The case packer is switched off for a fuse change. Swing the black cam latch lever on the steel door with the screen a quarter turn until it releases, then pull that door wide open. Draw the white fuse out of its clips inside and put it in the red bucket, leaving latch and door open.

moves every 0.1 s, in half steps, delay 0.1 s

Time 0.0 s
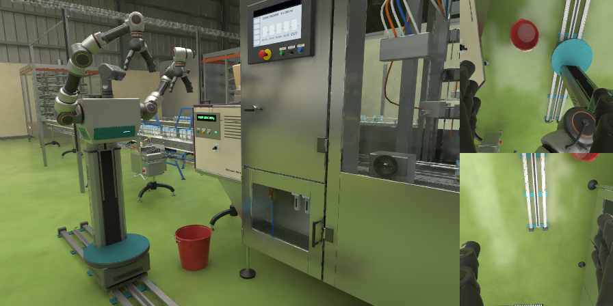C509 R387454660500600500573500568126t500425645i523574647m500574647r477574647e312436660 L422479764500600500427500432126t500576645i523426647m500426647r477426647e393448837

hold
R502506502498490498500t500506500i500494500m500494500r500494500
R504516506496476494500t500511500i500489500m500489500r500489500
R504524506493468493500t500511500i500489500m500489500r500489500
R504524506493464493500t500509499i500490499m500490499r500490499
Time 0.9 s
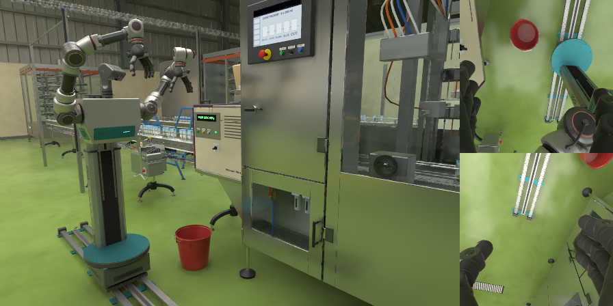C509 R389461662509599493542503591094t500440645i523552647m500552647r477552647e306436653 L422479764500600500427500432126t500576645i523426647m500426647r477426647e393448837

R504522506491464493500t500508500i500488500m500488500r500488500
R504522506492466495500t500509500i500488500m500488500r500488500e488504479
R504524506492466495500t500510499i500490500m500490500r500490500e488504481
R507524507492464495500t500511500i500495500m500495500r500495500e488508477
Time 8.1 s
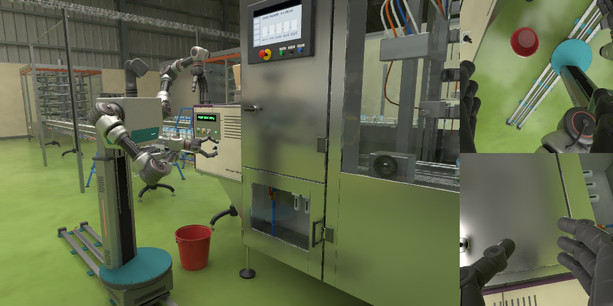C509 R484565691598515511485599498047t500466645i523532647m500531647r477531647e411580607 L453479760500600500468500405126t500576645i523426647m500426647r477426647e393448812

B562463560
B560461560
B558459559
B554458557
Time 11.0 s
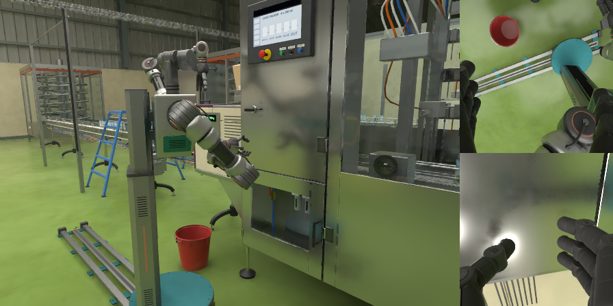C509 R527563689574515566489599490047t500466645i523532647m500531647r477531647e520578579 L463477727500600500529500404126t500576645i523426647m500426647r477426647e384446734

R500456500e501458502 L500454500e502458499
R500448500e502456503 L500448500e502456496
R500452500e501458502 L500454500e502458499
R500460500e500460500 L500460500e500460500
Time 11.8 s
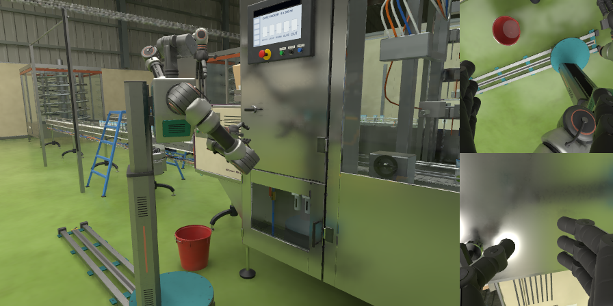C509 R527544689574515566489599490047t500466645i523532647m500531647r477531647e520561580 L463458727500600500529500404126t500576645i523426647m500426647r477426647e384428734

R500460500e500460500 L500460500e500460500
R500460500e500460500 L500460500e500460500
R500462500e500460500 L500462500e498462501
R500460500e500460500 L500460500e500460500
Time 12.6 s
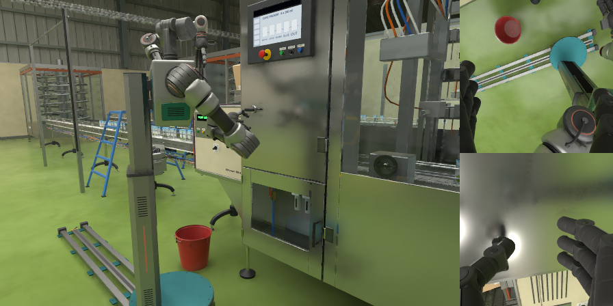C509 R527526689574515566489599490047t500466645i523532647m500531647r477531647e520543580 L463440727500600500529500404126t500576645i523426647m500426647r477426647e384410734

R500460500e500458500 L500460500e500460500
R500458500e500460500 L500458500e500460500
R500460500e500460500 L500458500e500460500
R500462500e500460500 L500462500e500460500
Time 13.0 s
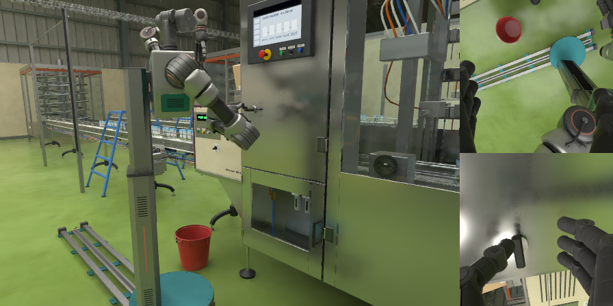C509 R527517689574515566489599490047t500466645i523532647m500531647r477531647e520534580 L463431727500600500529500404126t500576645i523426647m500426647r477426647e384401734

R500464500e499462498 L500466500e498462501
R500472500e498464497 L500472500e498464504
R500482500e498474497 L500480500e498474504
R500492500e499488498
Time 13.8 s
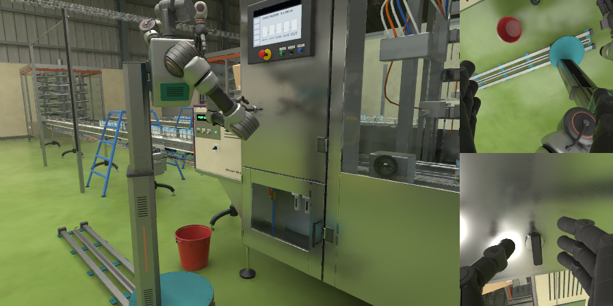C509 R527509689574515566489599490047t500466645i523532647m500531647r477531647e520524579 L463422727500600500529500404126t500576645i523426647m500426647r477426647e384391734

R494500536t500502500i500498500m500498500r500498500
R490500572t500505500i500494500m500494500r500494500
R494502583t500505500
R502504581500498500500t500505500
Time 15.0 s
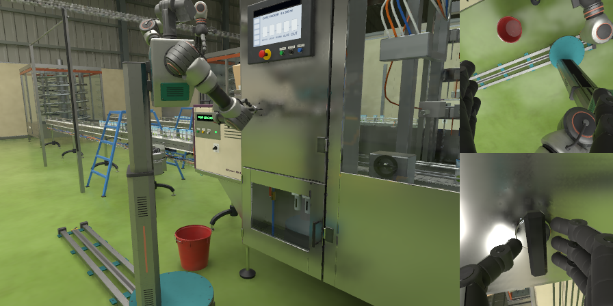C509 R533511720573514567489599490033t500474645i523525647m500525647r477525647e514516602 L463422727500600500529500404126t500576645i523426647m500426647r477426647e384391734

hold
R499500498t500503500i500497500m500497500r500497500
Rt500505500i500495500m500495500r500495500
Rt500505500
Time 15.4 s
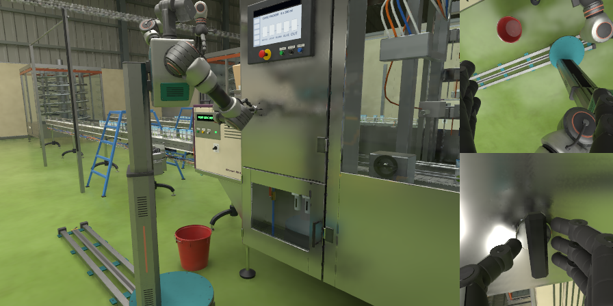C509 R533511720573514567489599490031t500475645i523524646m500524646r477524646e514516602 L462422727500600500529500404126t500576645i523426647m500426647r477426647e384391734

Rt500505500i500495500m500495500r500495500
Rt500505500i500495500m500495500r500495500
Rt500505500i500495500m500495500r500495500
Rt500505500i500495500m500495500r500495500
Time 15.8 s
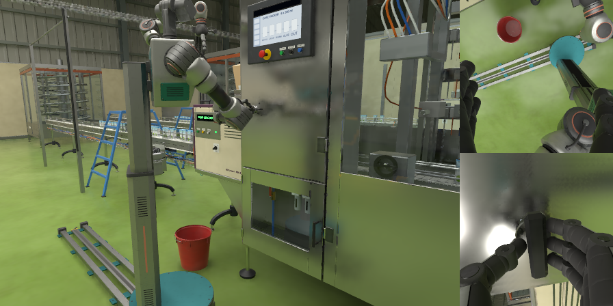C509 R533511720573514567489599490020t500480645i523518646m500518646r477518646e514516602 L463422727500600500529500404126t500576645i523426647m500426647r477426647e384391734

Rt500502500i500498500m500498500r500498500
Rt500510496i500495498m500495498r500495498
Rt500520491i500490496m500490496r500490496
Rt500527485i500486494m500486494r500486494
Rt500526486
Ri500486495m500486495r500486495
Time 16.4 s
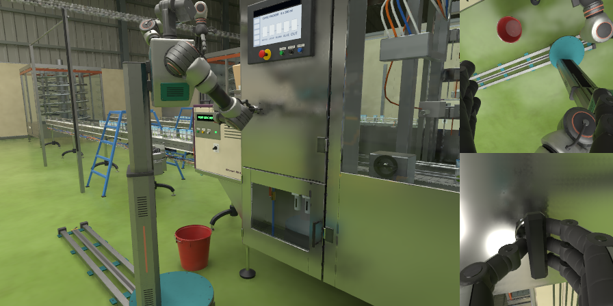C509 R533511721573515567489599490014t500484644i523515646m500515646r477515646e514516602 L463422727500600500529500404126t500576645i523426647m500426647r477426647e384391734

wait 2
R499498498511500510500
R499498498522500521500
R499500498529500524500r500484494
R499500498529500524500
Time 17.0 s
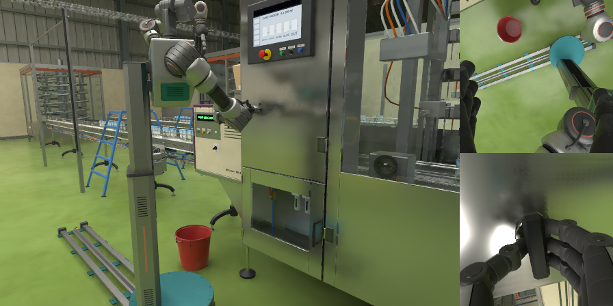C509 R533511721572515568481598497013t500484644i523514646m500515646r477517647e513517602 L463422727500600500529500404126t500576645i523426647m500426647r477426647e384391734

R499500498529500524500
R499500498529500524500
R497500499529500524500
R497500499527500526500
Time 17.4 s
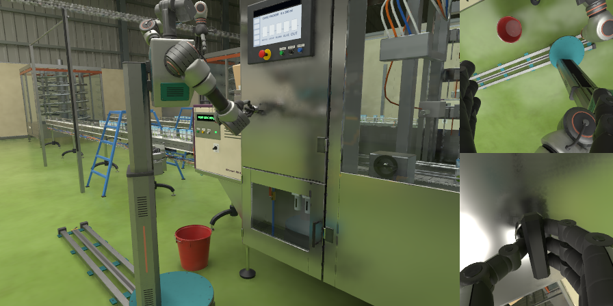C509 R533511721569514571464592517013t500484644i523513646m500515646r477517647e511521599 L463422727500600500529500404126t500576645i523426647m500426647r477426647e384391734

R497500499527500526500
R497500499529500524500
R497500499529502524500
R497500499529502524500e484514493
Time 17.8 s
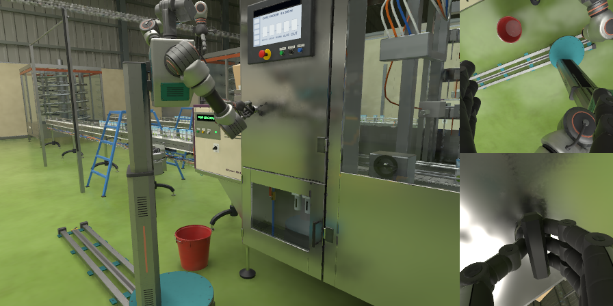C509 R533511721566512574448578534013t500484644i523513646m500515646r477517647e507525597 L463422727500600500529500404126t500576645i523426647m500426647r477426647e384391734

R497500499529500524500
R497500499528500527500
R497500499528500527500i500489496r500483493e492508495
R497500499529500524500e506502494
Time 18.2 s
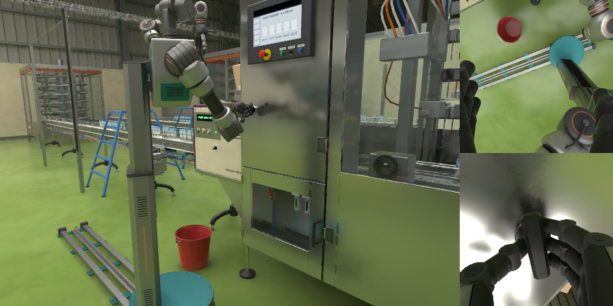C509 R533511721564509576434558549013t500484644i523513646m500515646r477517647e503528596 L463422727500600500529500404126t500576645i523426647m500426647r477426647e384391734

R497500499529500524500
R497500499527500526500
R497500499527502526500e493504497
R497500499529502524500e505496497
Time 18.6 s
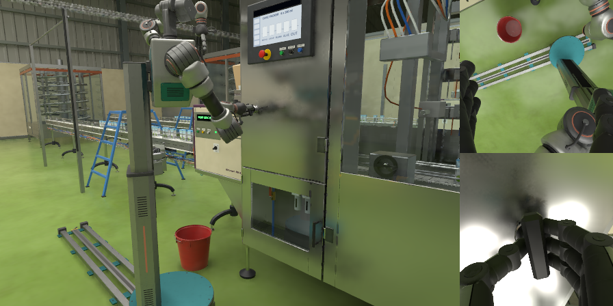C509 R533511720563505578426533558013t500484644i523513646m500515646r477516646e502529595 L463422727500600500529500404126t500576645i523426647m500426647r477426647e384391734

R497500499529500524500
R497500499527500526500e499502498
R497500499527500526500e506498499
R497500499529500524500
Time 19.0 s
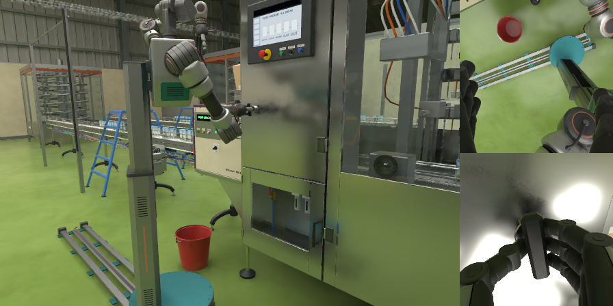C509 R533511720563501578422506562013t500484644i523513646m500515646r477516646e503529594 L463422727500600500529500404126t500576645i523426647m500426647r477426647e384391734

R496500500529502524500e487508501
R496500500526502524500e495502503
R497498499517500516500i500492497r500481492
R497498499i500495498r500479492
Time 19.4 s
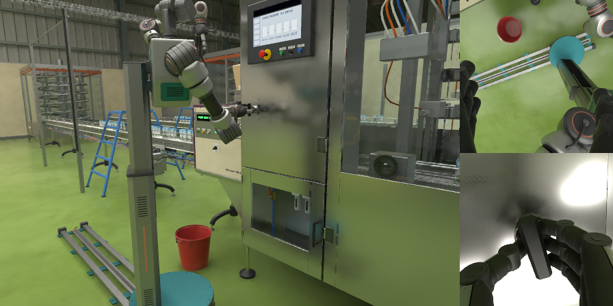C509 R533511721563497578424480561013t500484644i523510645m500514646r477518647e502530594 L463422727500600500529500404126t500576645i523426647m500426647r477426647e384391734

hold
hold
R490498492t500525488r500478491
R481498484500498500500
R470498469499494498500
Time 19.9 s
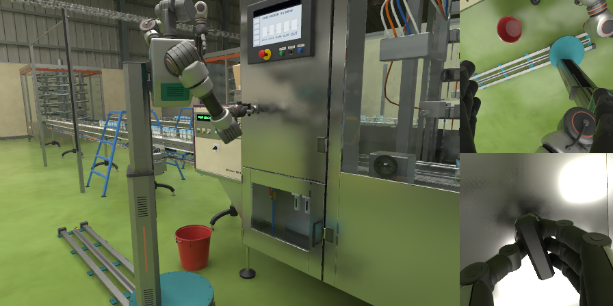C509 R533511720563497578424477561012t500485644i523510645m500514646r477519647e502530594 L463422727500600500529500404126t500576645i523426647m500426647r477426647e384391734

R457498453498492497500
R446498435497490495500
R438498421496488493500e509524422
R436498410495486491500e514520412
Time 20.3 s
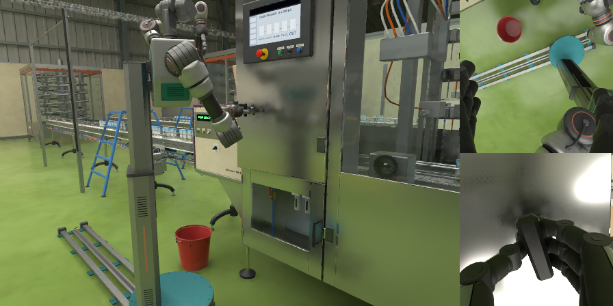C509 R526511711559498581420481557011t500485644i523511645m500514646r477518647e503534584 L463422728500600500529500404126t500576645i523426647m500426647r477426647e384391734

R438500406495484491500e514516405
R444500405495484491500
R450498402494484490500
R454500397494484490500t500522488i500494498m500486494r500483492
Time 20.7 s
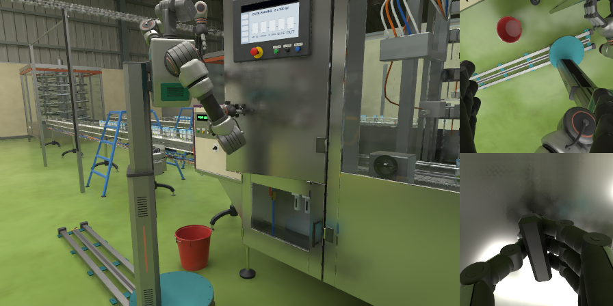C509 R513511691549498587413488549010t500486644i523511645m500514646r477515646e506537564 L463422727500600500529500404126t500576645i523426647m500426647r477426647e384391734

R457500395495486491500e511488388
R463500394497486495500e508480383
R469500392501484497500t500523488r500487494e503472374
R474500389501486497500e496462367
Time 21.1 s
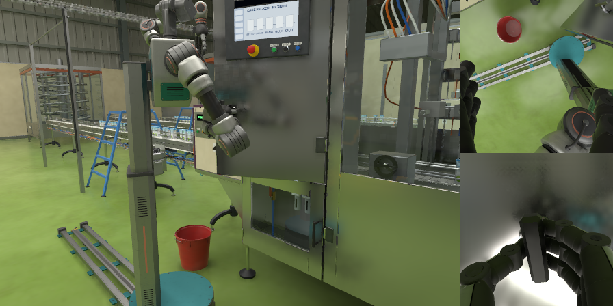C509 R504511669539500592408494539010t500486644i523510645m500514645r477512645e508535540 L463422727500600500529500404126t500576645i523426647m500426647r477426647e384391734

R479500389499486498500e489450364
R486500389500486500500e482436359
R493498389502486499500e475420359
R499498391502486499500e472404365
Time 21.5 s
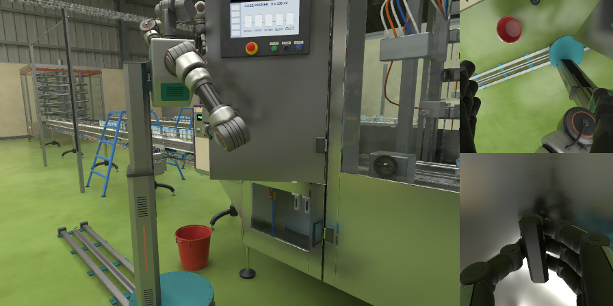C509 R500511645528500596404494528011t500486644i523509645m500514645r477511644e506524510 L463422727500600500529500404126t500576645i523426647m500426647r477426647e384391734

R501498394502486499500i500498499r500490496e483382379
R506498398501486497500e511354402
R511500399500486500500e518340421
R517500398500488500500e496344432
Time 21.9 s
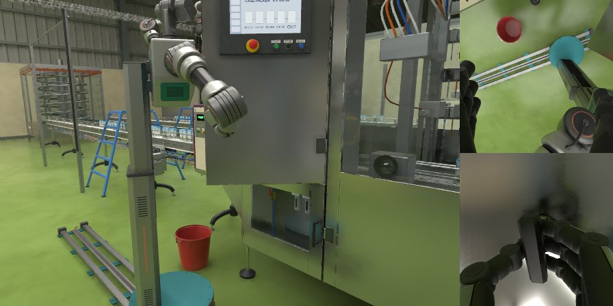C509 R500511621517499599402495517011t500486644i523508644m500515645r477509644e504497483 L463422727500600500529500404126t500576645i523426647m500426647r477426647e384391734

R523500395500486500500t500522489m500486496r500493497
R529498393500486500500t500510496i500499500m500493499r500497499
R533498393500486500500t500500499i500501500m500499500r500501500
R531500413501488502500t500500499m500499500
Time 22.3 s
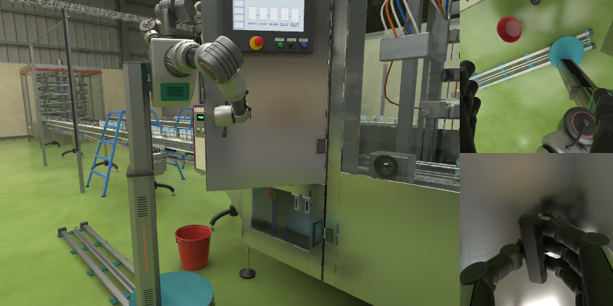C509 R504511599507499600400495507013t500485644i523508644m500515645r477509644e498467470 L462422728500600500529500404126t500576645i523426647m500426647r477426647e384391734

R525500440501492502500t500501499m500499500
R521500461500494500500
R518500468500494500500e492480498 Le500500500
R518500468500496500500t500503499m500499500e503476501 Le500500500
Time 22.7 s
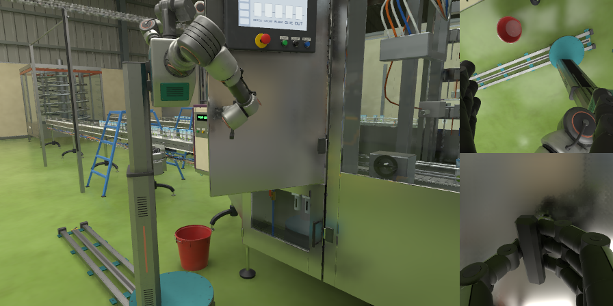C509 R510511583499500600400495499017t500482645i523509644m500516645r477509644e487457465 L463422727500600500529500404126t500576645i523426647m500426647r477426647e384391734

R521500461502494499500t500504499e508472502 Le500500500
R528498450502492499500m500497499e513468506
R535500441503492501500t500504499m500496499e516466507
R540500436503492501500t500504499e520470509
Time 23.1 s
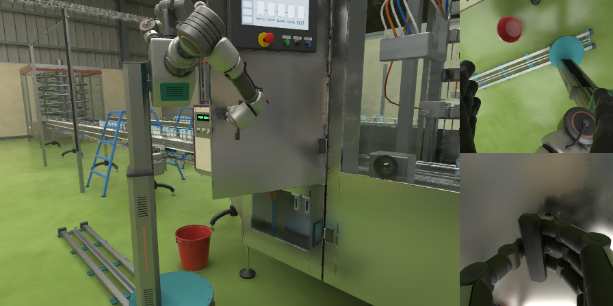C509 R514511575494500600400495494017t500483645i523509644m500518646r477511644e488450466 L462422728500600500529500404126t500576645i523426647m500426647r477426647e384391734

R550500425500488500500t500505498m500495498e526468512
R561500416500486500500m500494498r500498499e539474518
R571500412503486501500e549484522
R574500415503486501500m500493498e549496522
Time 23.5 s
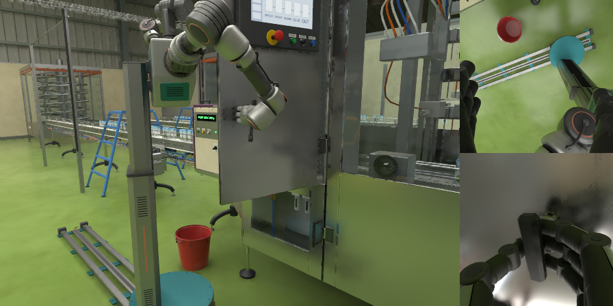C509 R524511558485500599401495485017t500483645i523509644m500518645r477511644e494443469 L462422727500600500529500404126t500576645i523426647m500426647r477426647e384391734

R575500424502488499500t500506498m500492498e552504524
R570500434502490499500r500498499e550512524
R559500447500492500500t500507497m500491497e549508526
R547500462500494500500e552502532
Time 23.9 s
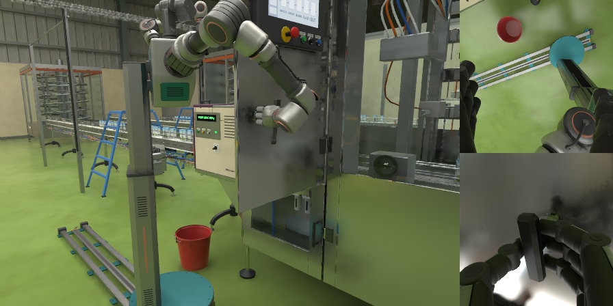C509 R540511541474499597403495474018t500482645i523509644m500518645r477510644e506443474 L463422727500600500529500404126t500576645i523426647m500426647r477426647e384391734

R531500478t500509496m500491498r500498500e542500526
R520500490502500499500m500490498e524502516
R510500496t500510496m500489498e512500509
Rm500488497e500500500
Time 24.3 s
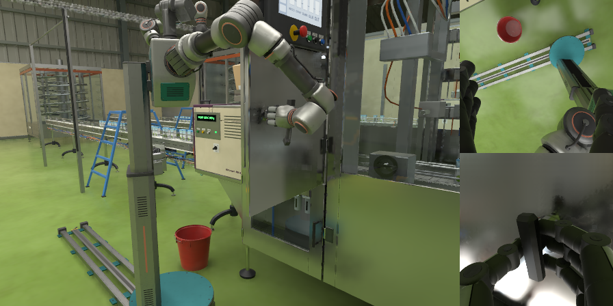C509 R547511535469499595405495469019t500482645i523509644m500519645r477510644e515444480 L463422727500600500528500404126t500576645i523426647m500426647r477426647e384391734

Rt500510495
Rt500511495m500487497
Rm500486497
Rm500486496 Li500495498r500495498
Rt500512495m500485496 Li500485492r500485492
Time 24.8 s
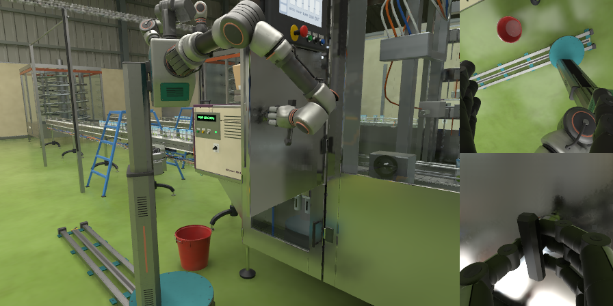C509 R547511534469499595405495469018t500482645i523509644m500519645r477510644e516444480 L462422727500600500529500404126t500576645i523426647m500426647r477426647e384391734

Li500483491r500483491
Rt500513494m500484496 Li500478486r500478486
Rr500499499 Li500484489r500484489
Rm500483495
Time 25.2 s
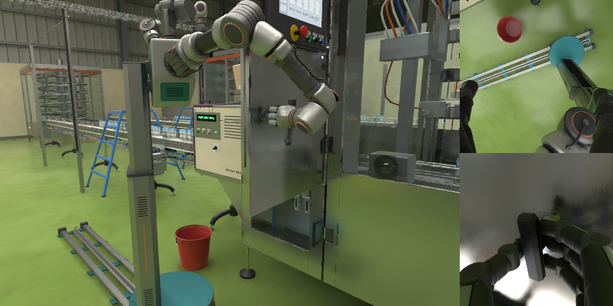C509 R547511534469499595405495469018t500483645i523509644m500519645r477510644e516444481 L462422727500600500529500404126t500576645i523405635m500426647r477405635e384391734

Rt500514494m500482495 Li500495496r500495496
Rt500514493
Rt500511494i500503500m500485495r500502499 Lt500497500m500503500
Rt500503495i500513501m500493497r500512500 Lt500491500m500509500
Rt500501496i500515502m500496498r500517501 Lt500488500m500512500
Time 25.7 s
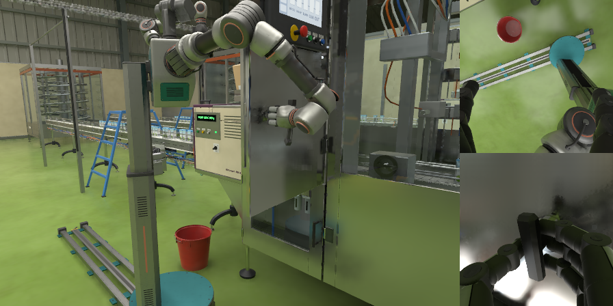C509 R547511534469499595405495469018t500482644i523510644m500518645r477511644e516444481 L462422727500600500529500404126t500574645i523397629m500428647r477397629e384391734

Rt500499496i500512502m500499499r500514502 Lt500489500m500511500
Rt500498498i500509502m500501500r500507502 Lt500491500m500511500
Rt500496500i500508502m500502501r500503502 Lt500493500m500511500
Rt500495501i500508502m500502501r500502502 Lt500494500m500511500
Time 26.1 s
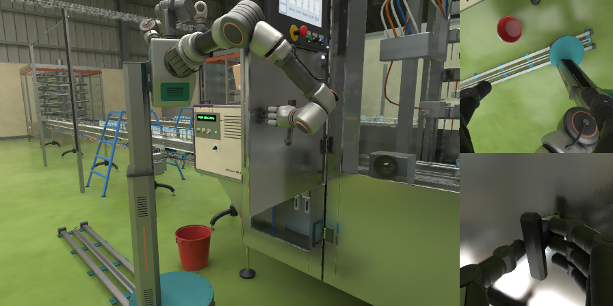C509 R548511535470499595405495470024t500480641i523522646m500522645r477525646e515444480 L463422727500600500529500404100t500561646i523397629m500443647r477397629e384391734

Rt500494503i500507501m500503500r500501501 Lt500494499m500511500
Rt500494503m500503500 Lt500493499m500511500
Ri500504500m500505500 Lt500492499m500511500
Ri500501500m500503501 Lt500492500m500512500
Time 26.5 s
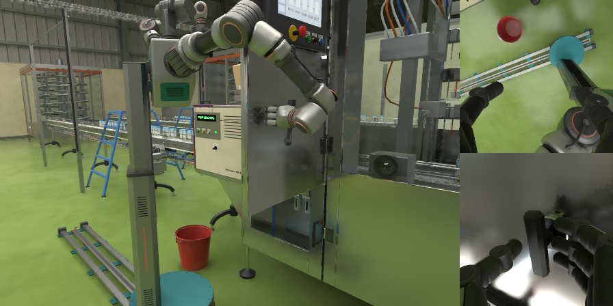C509 R548511535471499596404495471033t500474644i523528647m500525646r477527647e515444480 L462422727500600500529500404080t500554645i523397629m500456647r477397629e384391734

Ri500498500m500501501 Lt500491500m500512500
Lt500491500m500505500
Rm500498500 Lt500491500m500505500
Ri500498500m500499500 Lt500491500
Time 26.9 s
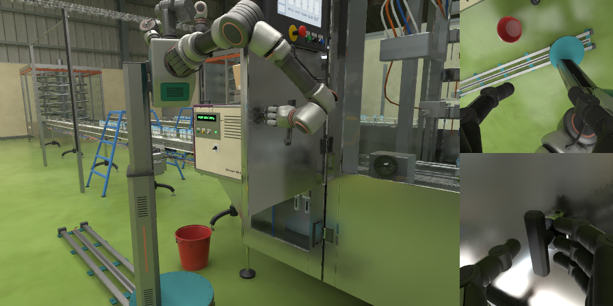C509 R548511535471499596404495471037t500473645i523527647m500527647r477527647e515444480 L463422727500600500529500404060t500545645i523397629m500467647r477397629e384391734

Ri500499500 Lt500489500
Lt500497500m500507499r500501501
Lt500488498i500503503m500520494r500503503
Lt500496500i500501500m500499500r500501500
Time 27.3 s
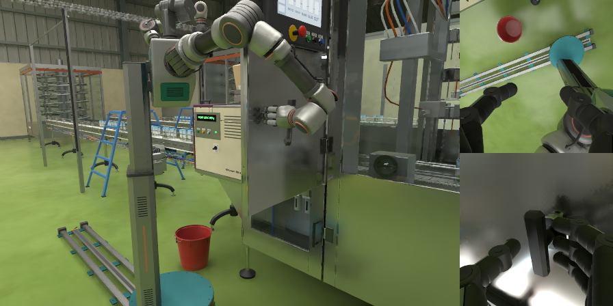C509 R548511535471499596404495471036t500473645i523526647m500526647r477527647e515444480 L463422727500600500529500404046t500536645i523397629m500473646r477397629e384391734

Lt500493499i500501500m500503499
Lt500500501i500498498m500490502r500498498
hold
Lt500501500m500494501
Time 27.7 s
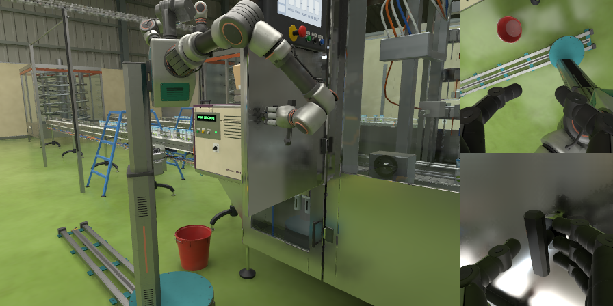C509 R548511535471499596404495471036t500473645i523526647m500526647r477527647e515444480 L463422727500600500529500404038t500531645i523398629m500475646r477398629e384391734

R501500497e509496506
R502500492e513494511
R508500474e517498513
R513500457
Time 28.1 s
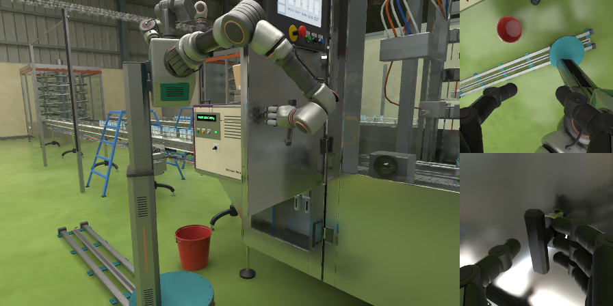C509 R548511533471499596404495471036t500473645i523526647m500526647r477527647e516443481 L462422727500600500529500404043t500531645i523397629m500471646r477397629e384391734

R515502448
R513502452
R508500471
hold
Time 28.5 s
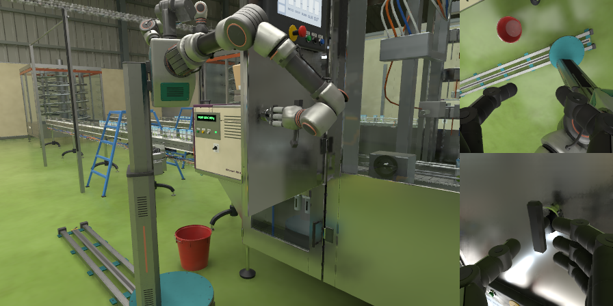C509 R551511523471499596404495471036t500473645i523526647m500526647r477527647e518445482 L463422727500600500529500404043t500531645i523397629m500471646r477397629e384391734

hold
hold
hold
B501499499
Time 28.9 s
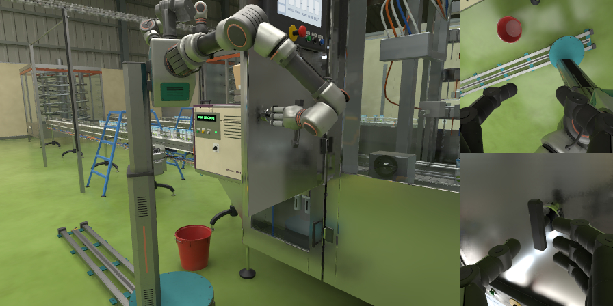C509 R551511523471499596404495471036t500473645i523526647m500526647r477527647e518446482 L462422727500600500529500404043t500531645i523397629m500471646r477397629e384391734

B504493494
B509481484
B516468474
R507508488501500502500 B522458466
